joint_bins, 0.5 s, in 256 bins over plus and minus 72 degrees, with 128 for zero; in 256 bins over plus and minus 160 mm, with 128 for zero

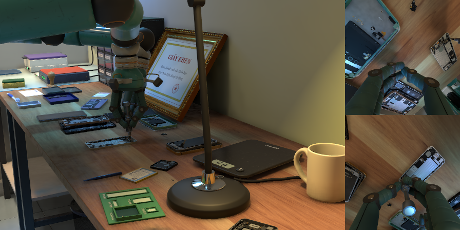R joints 118 54 -93 101 96 -73 -63, 509 -101 63, 1 0 -100, -69 73 -1, 3, tips 0 -9 145, 12 9 146, -12 13 145. L joints 105 34 -73 58 -79 91 -91, 563 42 38, -28 -12 -95, -70 -65 29, 0, tips 0 6 145, 12 -4 146, -12 -3 146. Torso joints 381. Base. Camera 71 -1256 391, 43 87 -25, 90 -45 -2

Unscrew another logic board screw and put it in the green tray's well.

126 127 130 125 128 126 31 0 128 128 128 128 128 128 128 128 128 128 128 128 128 128 128 128 0 128 128 128 128 128 128 128 128 128 129 128 128 128
